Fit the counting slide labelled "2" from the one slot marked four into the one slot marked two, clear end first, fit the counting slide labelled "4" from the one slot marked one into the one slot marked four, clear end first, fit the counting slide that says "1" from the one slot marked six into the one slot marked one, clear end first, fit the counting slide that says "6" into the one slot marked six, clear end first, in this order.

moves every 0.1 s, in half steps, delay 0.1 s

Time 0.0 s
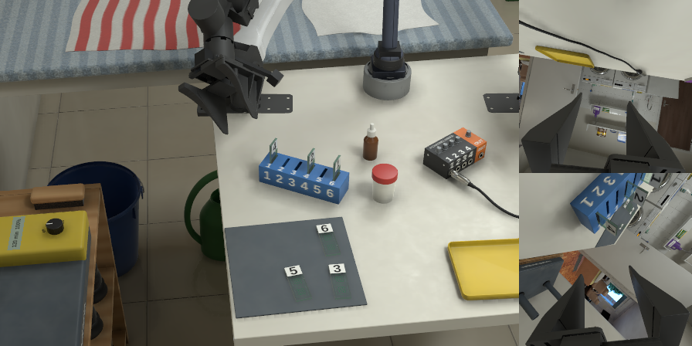C539 R482728570503543410573437472075 L630730545495547412600502496075

hold
R504502500510504500500
R510506502524510497500
R522506499540514496500
R532498499552516502460
R536494497556518510460
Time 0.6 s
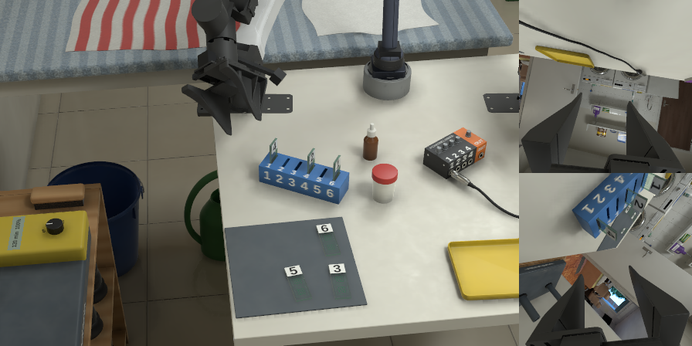C539 R485729570505549413573439469075 L630730545495547412600502496075

R536496499559518518460
R534498499559518526481
R532500499555516534500
R534500497552510540500
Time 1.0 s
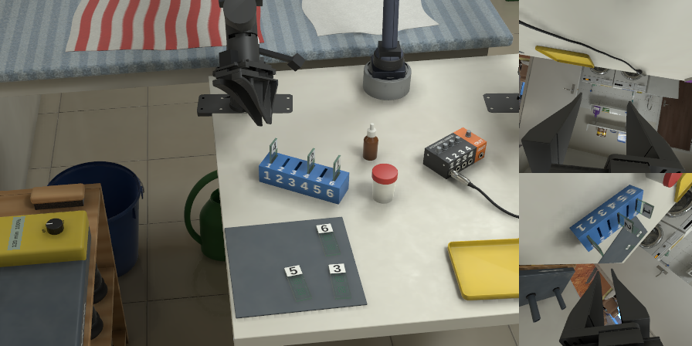C539 R495727567504570428576451457019 L630730545495547412600502496075

R534500495544506544500
R536502495536502549500
R536504493528498551500
R540506492522492547500
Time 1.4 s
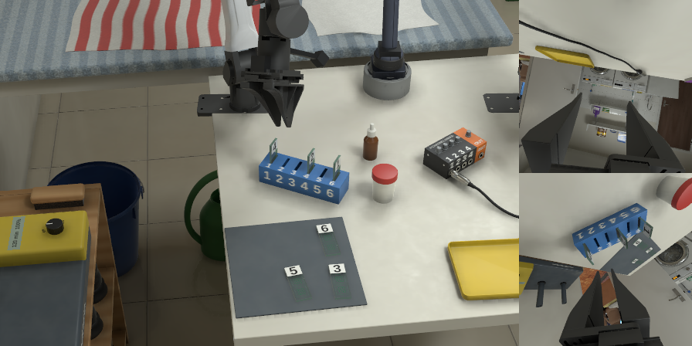C539 R505726564493584446584475451019 L630730545495547412600502496075

R544504488516490539500
R536502489511492530500
R520498491
hold
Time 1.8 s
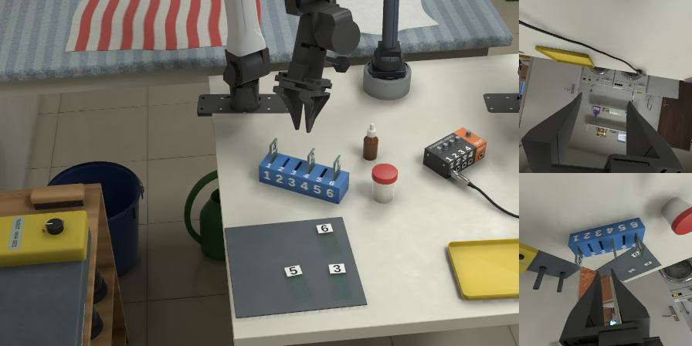C539 R513728562481586453590496456019 L630730545495547412600502496075

hold
hold
hold
R500496494498502502500
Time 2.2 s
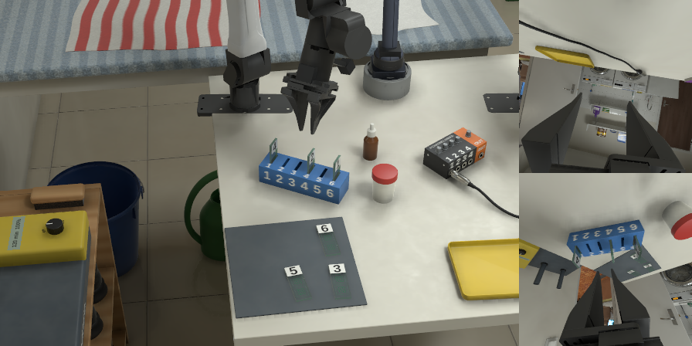C539 R514728562478586454590501457019 L630730545495547412600502496075

R503510478492502500500
R508526460486500497500
R512540452484500497500
R510556454486500497500
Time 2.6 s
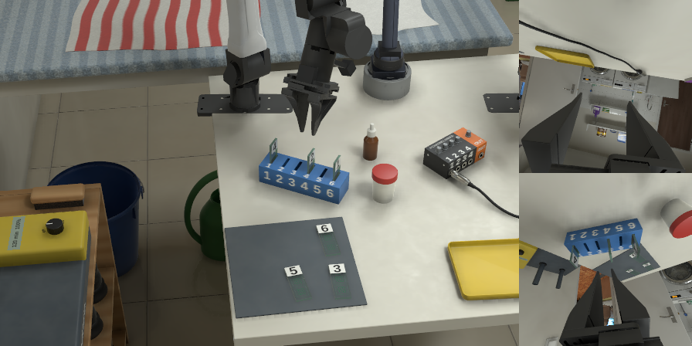C539 R515729560479585452590498456019 L630730545495547412600502496075

R505560466
R499556476494502500500
R494552488498500504500
R490546496500500506500
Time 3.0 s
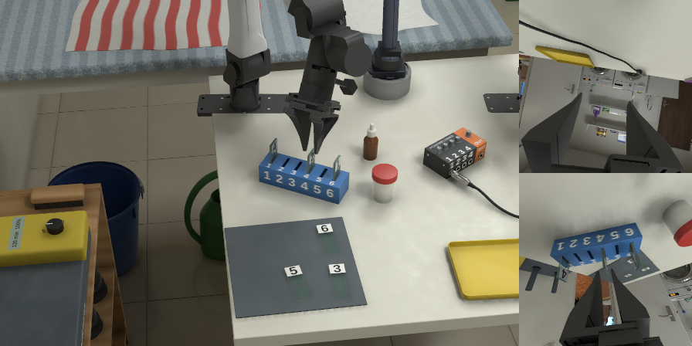C539 R515737557479584450590496456019 L630730545495547412600502496075

R490536498
R490526498
hold
hold
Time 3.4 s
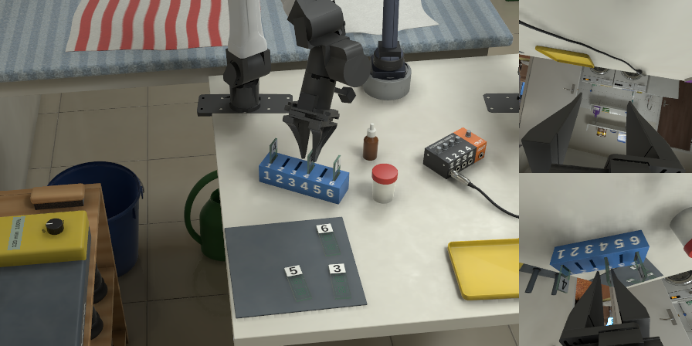C539 R515741558479584451590498457019 L630730545495547412600502496075

hold
R492510496500500504481
hold
hold
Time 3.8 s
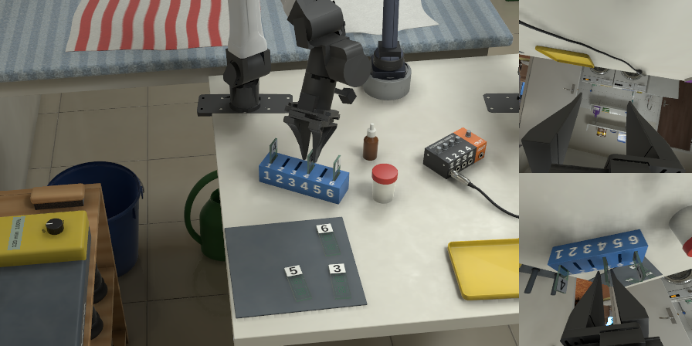C539 R515741557479584450590497457006 L630730545495547412600502496075

hold
hold
hold
hold
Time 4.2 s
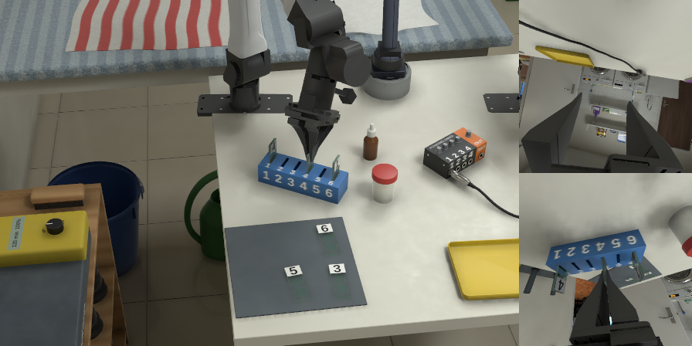C539 R515741557479584450590496457003 L630730545495547412600502496075

hold
hold
hold
hold
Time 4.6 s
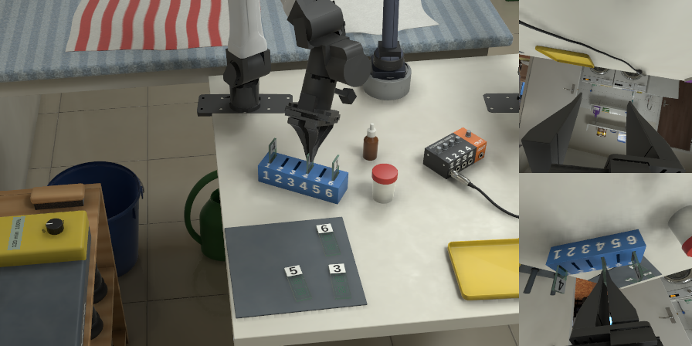C539 R515741557479584450590496457003 L630730545495547412600502496075

R488486506504500506500
R484462511506498504500
R486440513
R488426512508496500500
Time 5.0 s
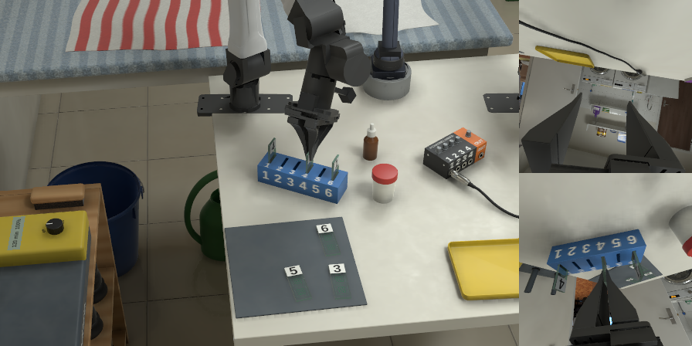C539 R515740558479584451590497457003 L630730545495547412600502496075

R487424519514490487500
R481432529521486475500
R465454537527486463500
R454474542530488457500
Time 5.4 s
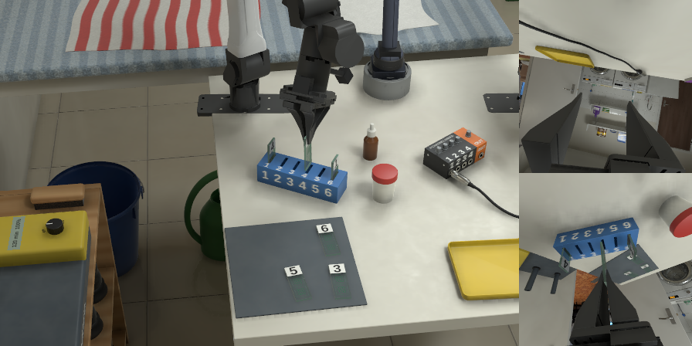C539 R513730558484587453591494458003 L630730545495547412600502496075

R457492534523492461500
R467506523515494471500
R485512521509494482500
hold
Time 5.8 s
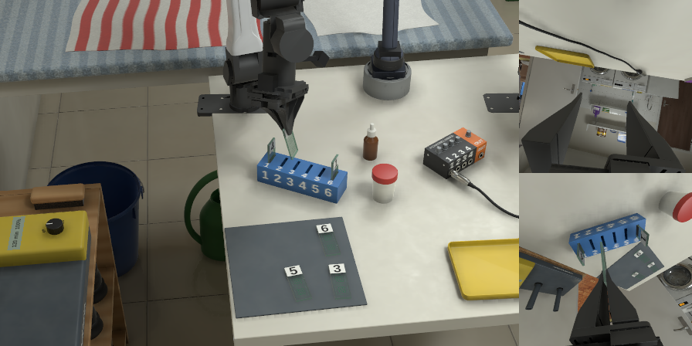C539 R505728560497592461588484456003 L630730545495547412600502496075

hold
hold
R504498502
hold
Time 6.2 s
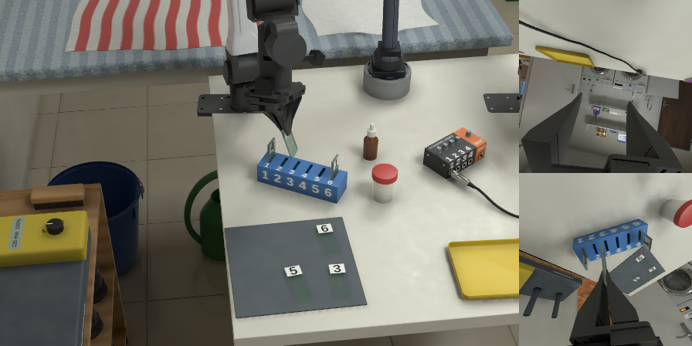C539 R504729561501593464588482457003 L630730545495547412600502496075

hold
hold
R482508497498504500500
R468516495500510502500
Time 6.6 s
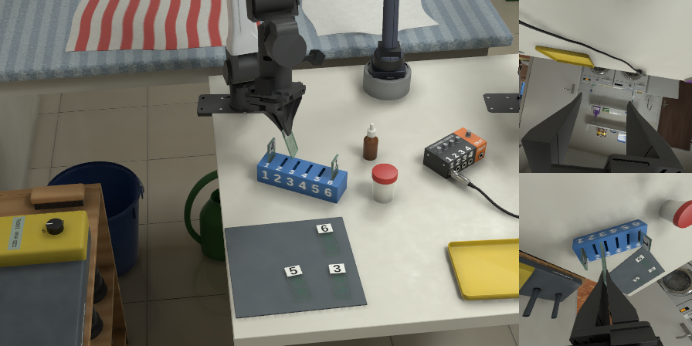C539 R505729561501593464588482457003 L630730545495547412600502496075

R468522497500510504500
R480522503502506504500
R490516502
R490510500500502502500
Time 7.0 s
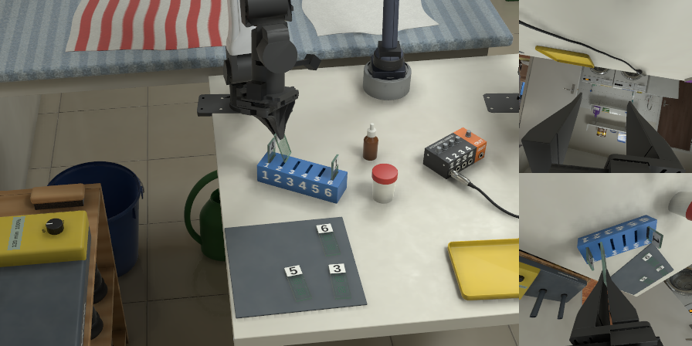C539 R501732562499594466587484452003 L630730545495547412600502496075

R486506497498504502500
R482506495498506502500
R480506497498506502500
R482506497498506502500
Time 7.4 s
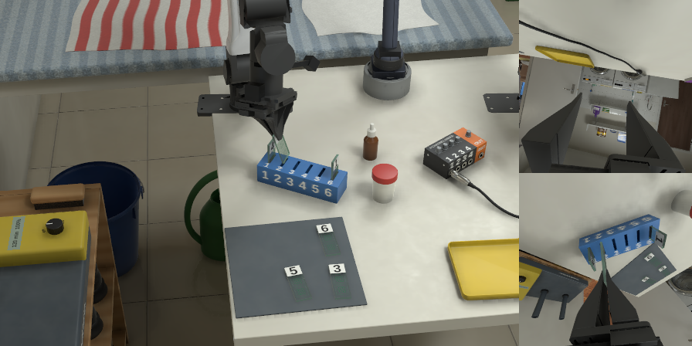C539 R500732562498594466586484451003 L630730545495547412600502496075

hold
R486506499
hold
hold
R494502488498504500500
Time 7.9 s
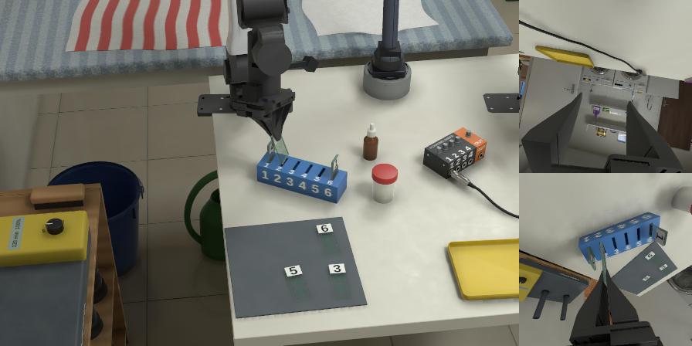C539 R499732562498594466585484450003 L630730545495547412600502496075

R499498478496504498500
R499498474
R497498470498504498500
R497496470496506498500
R495494470496504500500
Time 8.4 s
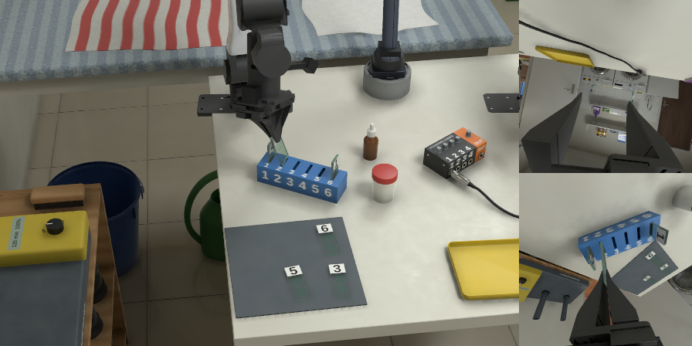C539 R499733561498594467585484449003 L630730545495547412600502496075

R495496474494494510500
R493498472491484522500
R497500474481488531500
R497504480469496535500
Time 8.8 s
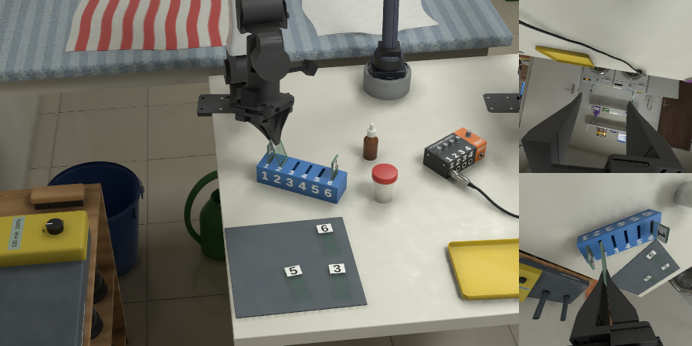C539 R499733560498594467586485450003 L630730545495547412600502496075

R500508490461502537500
R500512502459506534500
R502512512467504527500
R505514514479502519500
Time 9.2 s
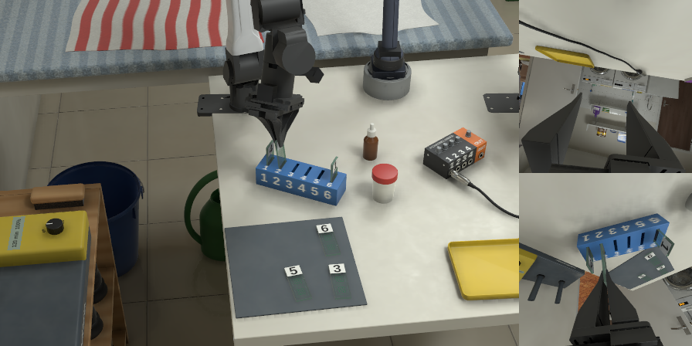C539 R502734560487589456590493457003 L630730545495547412600502496075

R500508510486502513500
hold
hold
hold
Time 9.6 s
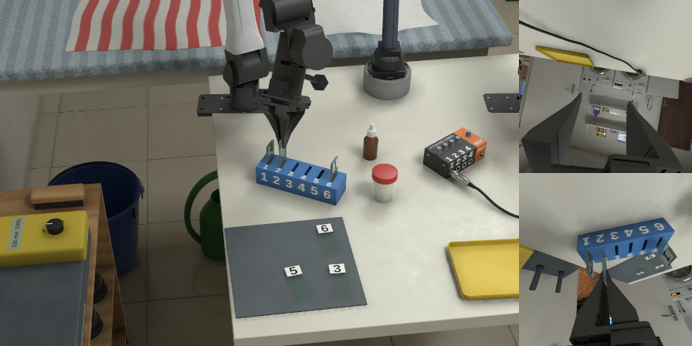C539 R503736562481584449591496459003 L630730545495547412600502496075

R498516498500500500500
R500532494502498498500
R498542496504498498500
R498546500508498498500
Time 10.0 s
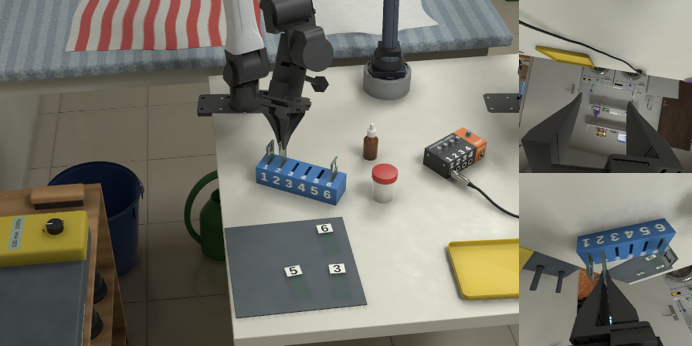C539 R503738562480584449591496458003 L630730545495547412600502496075

R498538502
R498526502506498500516
R500520502504498500500
hold
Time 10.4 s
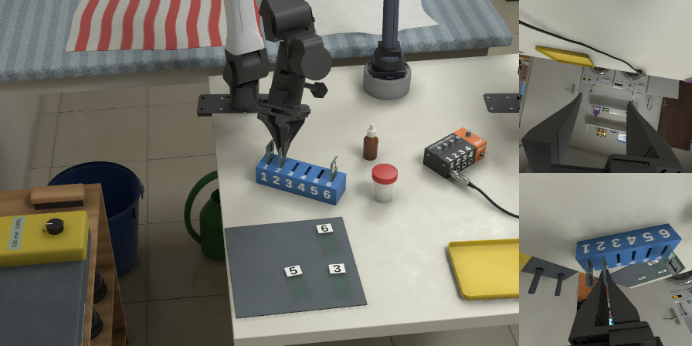C539 R503741562481585450591496458016 L630730545495547412600502496075

R500514502
hold
hold
hold
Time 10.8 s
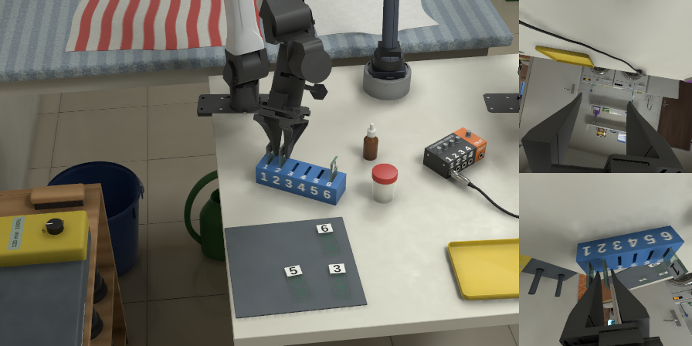C539 R502742562481585451591497458019 L630730545495547412600502496075

R494484512506498502500
R489458520
R485432519504498500500
R484414509498496498500
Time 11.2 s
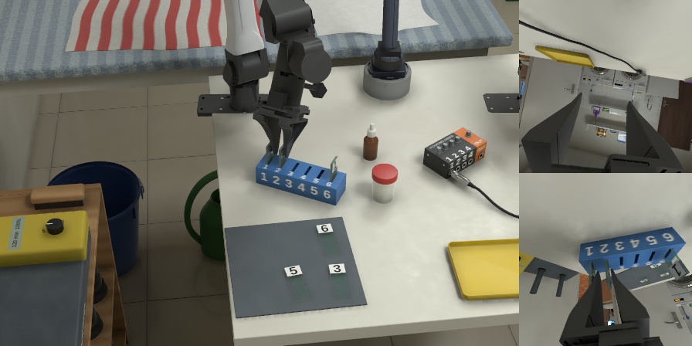C539 R502741563480586453591499458019 L630730545495547412600502496075

R478432507496498496500
R472470513
R475500519504500500500
hold
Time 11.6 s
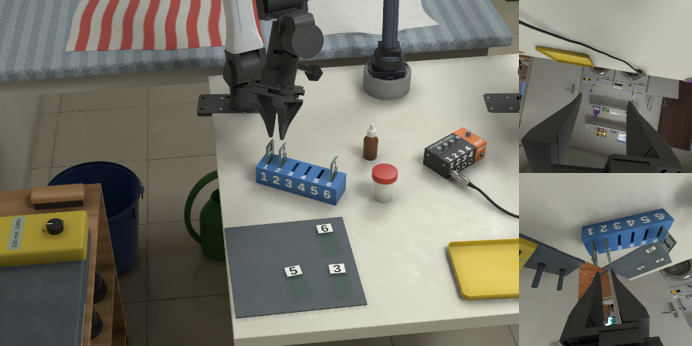C539 R499731562481584449591495458019 L630730545495547412600502496075

hold
hold
hold
R494520506504498500500
R494534502506498502500
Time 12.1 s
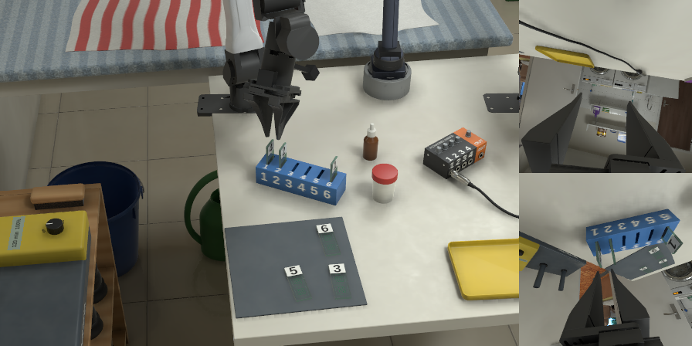C539 R498732563481584450591496458019 L630730545495547412600502496075

R494546498
R498550494
R500552496
R498548502504498500500
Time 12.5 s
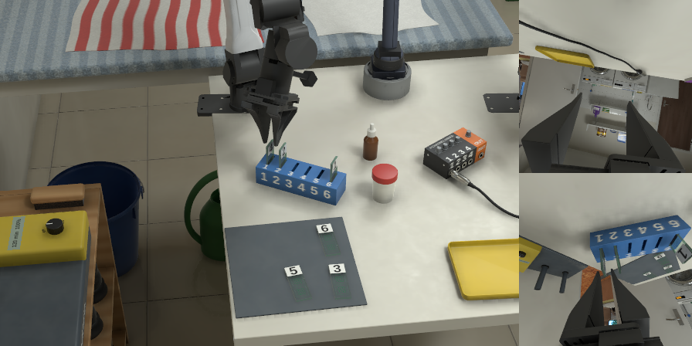C539 R497737564480586452591498458019 L630730545495547412600502496075

R498536502
hold
hold
hold
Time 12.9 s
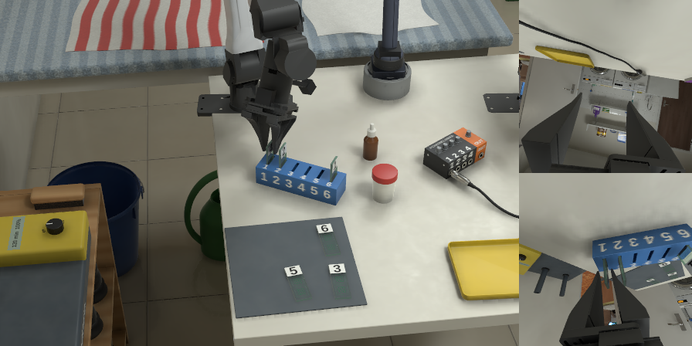C539 R497741565479586453591499458019 L630730545495547412600502496075

hold
R500510500502500500481
hold
hold
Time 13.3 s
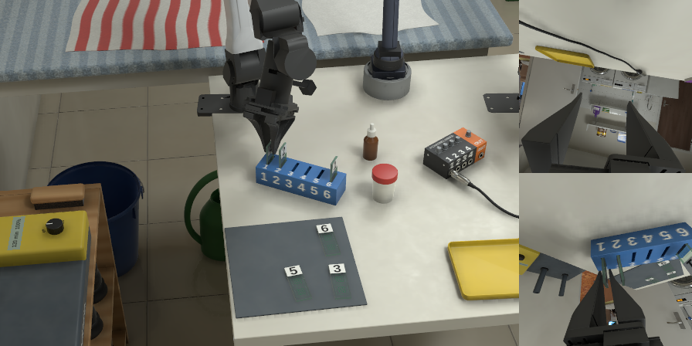C539 R497741564480586453591498458003 L630730545495547412600502496075

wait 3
R494486508504498500500
R491464514506498502500
R489442518508498502500
R487424521510498502500
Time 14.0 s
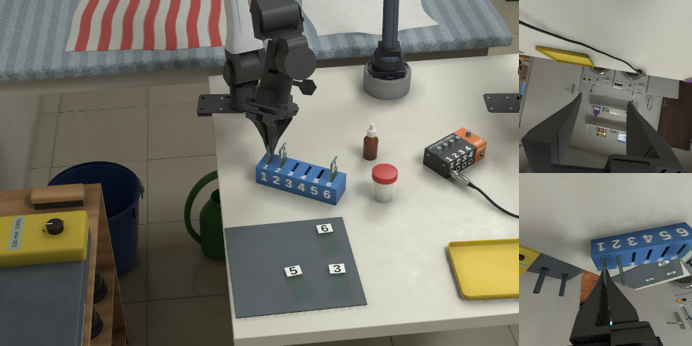C539 R497741564480586453591498458003 L630730545495547412600502496075

R487414521512498502500
R491414520516500503500
R510416512518506503500
R538426495520510503500
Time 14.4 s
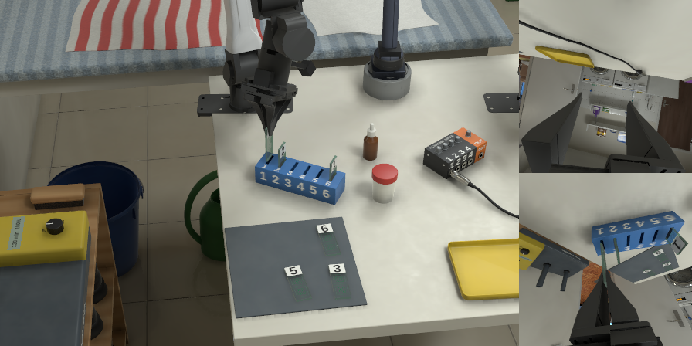C539 R496729564480587454591499458003 L630730545495547412600502496075

R573454471522508503500
R594484454524502505500
R583526461532502503500
R553560474540502500500
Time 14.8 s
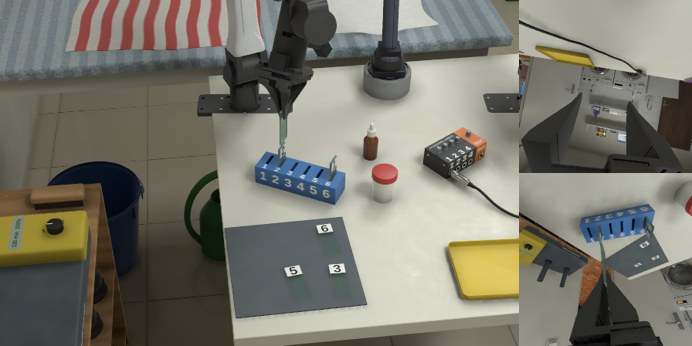C539 R503719560480589459591501458003 L630730545495547412600502496075

R522576493538504501500
R508570508530504499500
R502546508518504499500
hold
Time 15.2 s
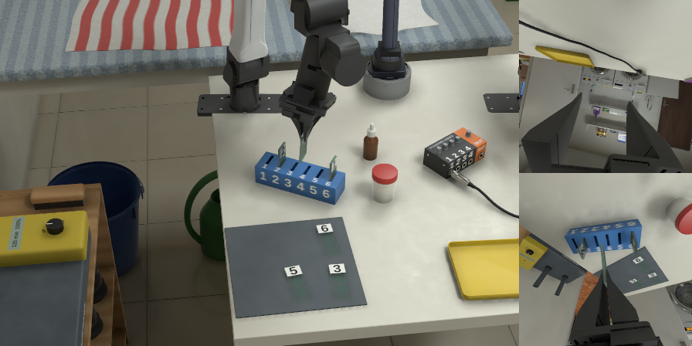C539 R512729554478594475591510459003 L630730545495547412600502496075

hold
hold
R514520497500498496500
R524526493496496496500
R520530491496498494500
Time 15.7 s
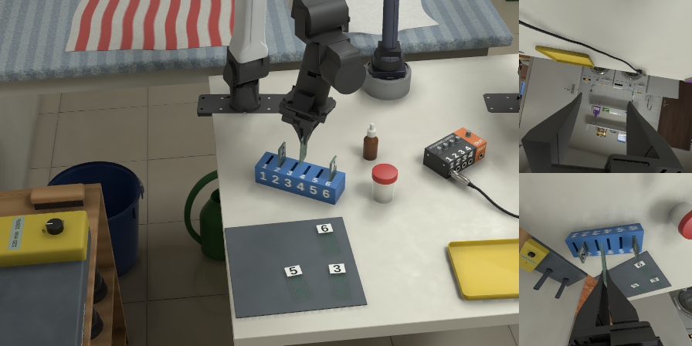C539 R512730555478595477591511459003 L630730545495547412600502496075

R512528490496500496500
R506524492
R504520496
R508516500500500498500
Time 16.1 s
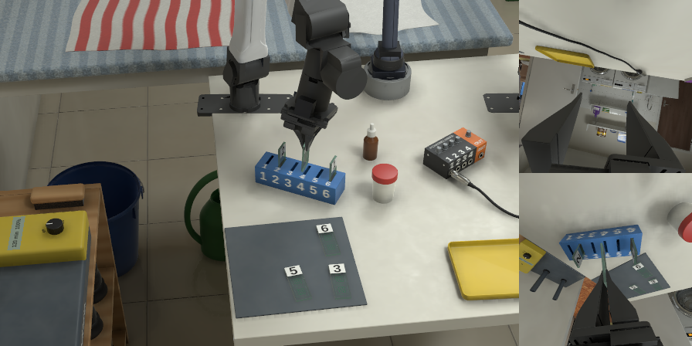C539 R513733554480595476591509460003 L630730545495547412600502496075

R514516503500496498500
R518514505
R520514507500494498500
R524514507
R526514509502494496500
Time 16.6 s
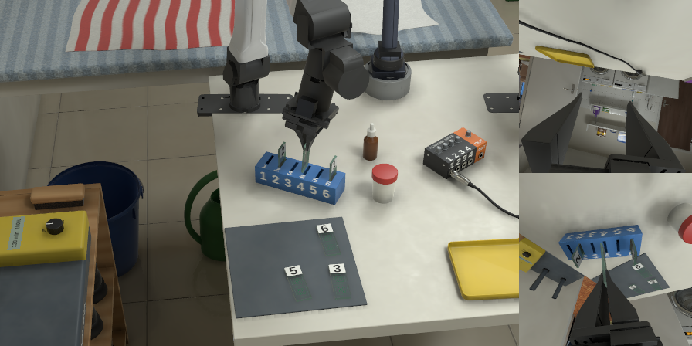C539 R514733554479594475591510461003 L630730545495547412600502496075

hold
hold
hold
hold
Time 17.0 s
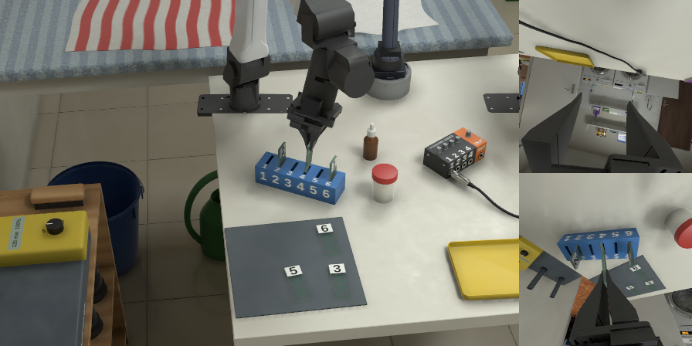C539 R516733555480594474592510463003 L630730545495547412600502496075

R512512504502498496500
R510510502
R506504490500502496500
R499496478498506496500
R495496472498508496500
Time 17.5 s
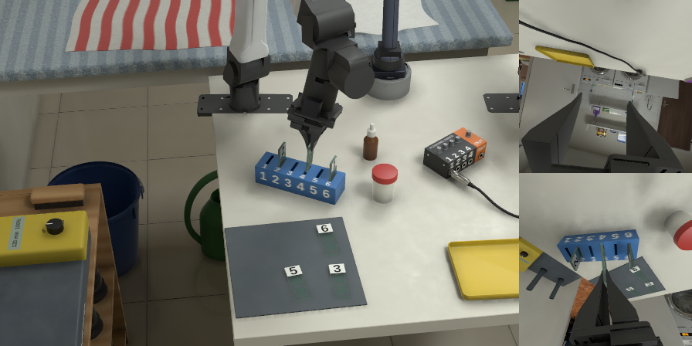C539 R516734555480595475592510463003 L630730545495547412600502496075

R495496470498510496500
R497498470
R499500474498506496500
R499502476494504488500
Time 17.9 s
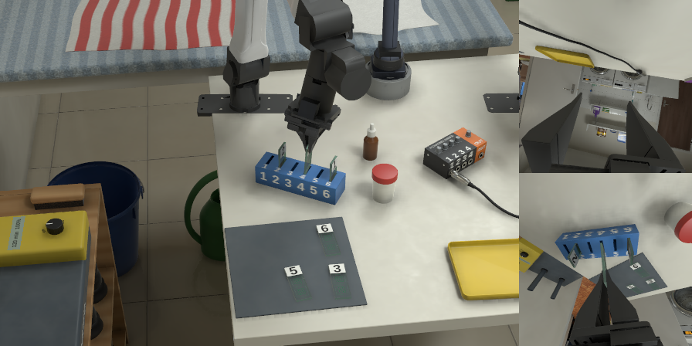C539 R514733553479594474591509460003 L630730545495547412600502496075

R497502474485504483500
R497504474471508487500
R499506476456510496500
R501512486450508502500
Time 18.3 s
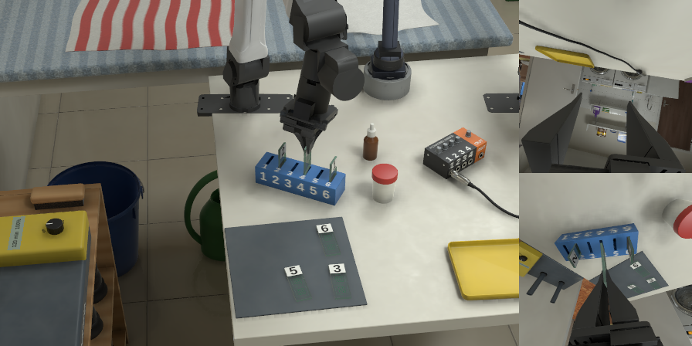C539 R513733553483595474591505458003 L630730545495547412600502496075

R504518496448508506500
R502526504458506508500
R502528510470504505500
R500512504
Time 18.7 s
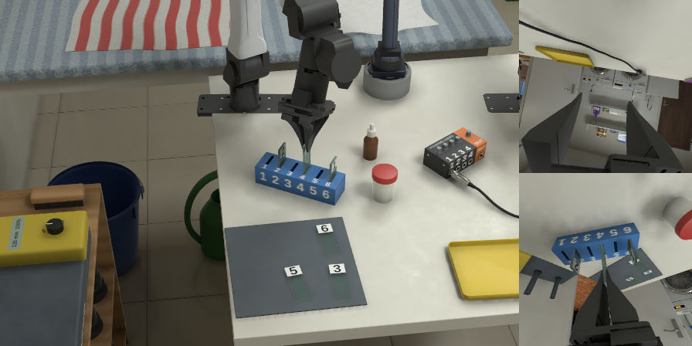C539 R514735556483589458591498458003 L630730545495547412600502496075

R500498500484502501500
R500494498490502500500
R500494496
hold
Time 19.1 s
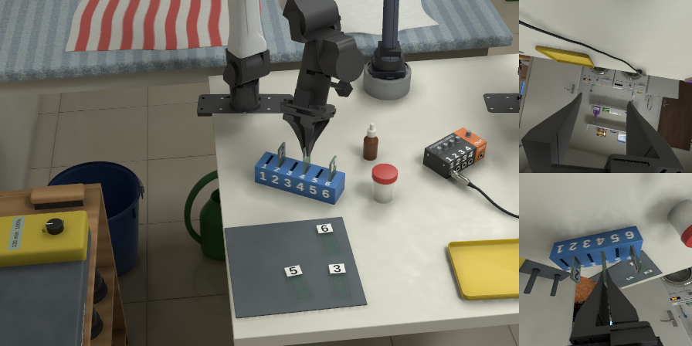C539 R514737557481586452591496458003 L630730545495547412600502496075

R500496496
R500508494
R502522492494502502500
R500532496496502502500
R500534500498502504500
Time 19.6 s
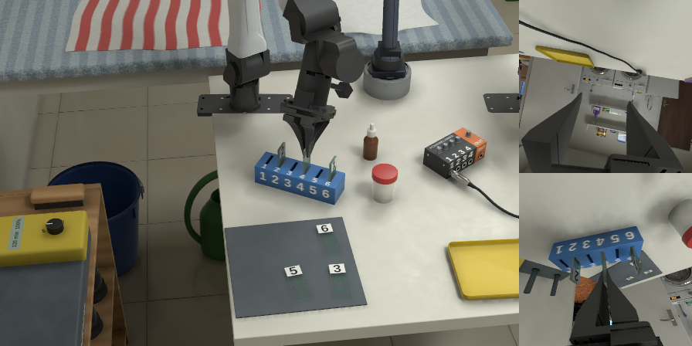C539 R514738557481585452590496458003 L630730545495547412600502496075

R498528500
R498522500500502504516
hold
R498512498
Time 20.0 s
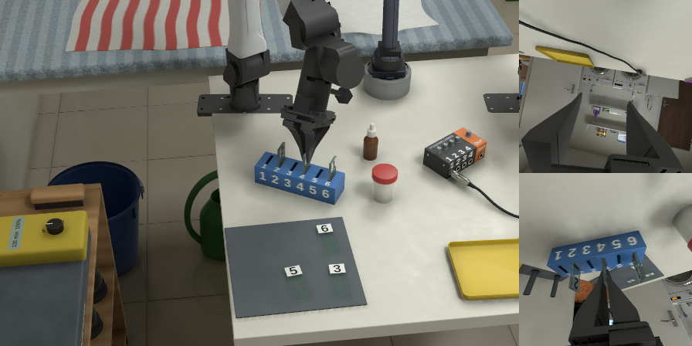C539 R514741557481585451590496457016 L630730545495547412600502496075

hold
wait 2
R492484508500502504500
R489458514502502506500
R500438504500504504500
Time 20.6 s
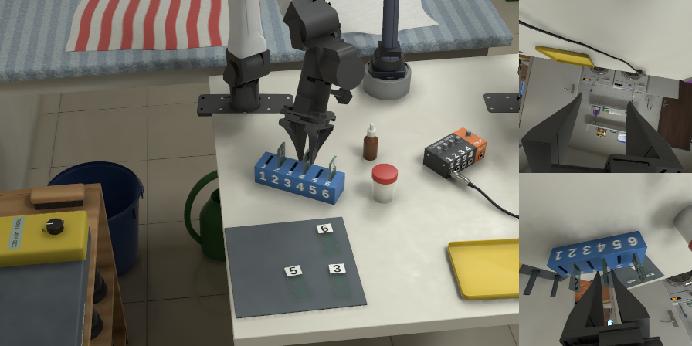C539 R514741557480585452590497457019 L630730545495547412600502496075

R521424485494506502500
R549432468488506500500
R567458465488504500500
R565492472492504502500
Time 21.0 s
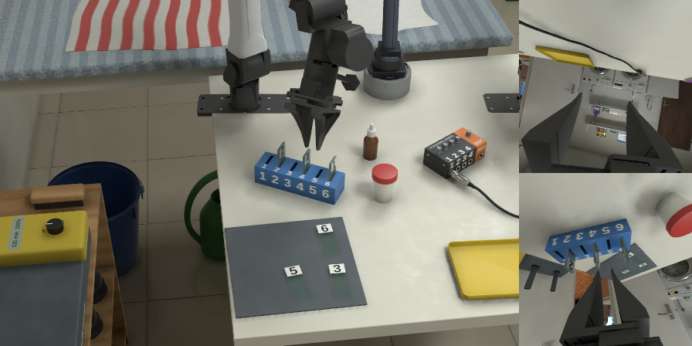C539 R517732555481584450590495457019 L630730545495547412600502496075

R551512478494502502500
R529512483
hold
hold
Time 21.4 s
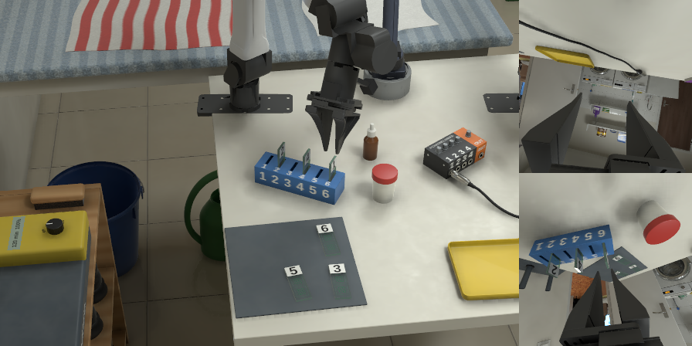C539 R525732553480583448590495458019 L630730545495547412600502496075

hold
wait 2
R510514488498502496500
R510532490500502494500
R508546490
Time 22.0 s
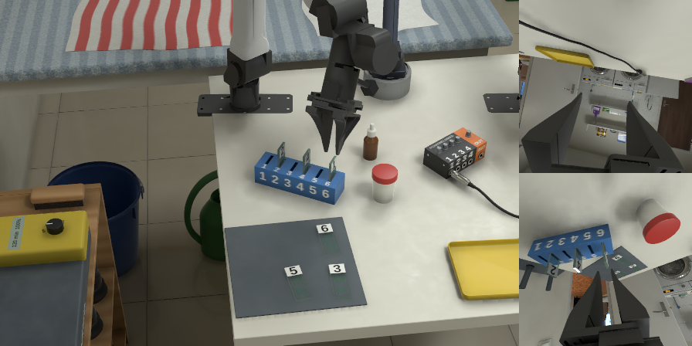C539 R525732552480583448590495457019 L630730545495547412600502496075

R504558494
R500560500506502498500
R498552500506502498500
R500538498
